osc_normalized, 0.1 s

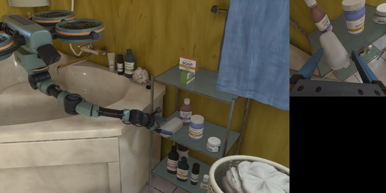R 588 448 65, 7 83 -56, 88 -31 -36, 80. Camera 1425 -414 884, -67 57 -47, 64 77 1

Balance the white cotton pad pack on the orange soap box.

[-0.032, -0.024, 0.000, 0.000, -0.001, 0.022, -1.00]
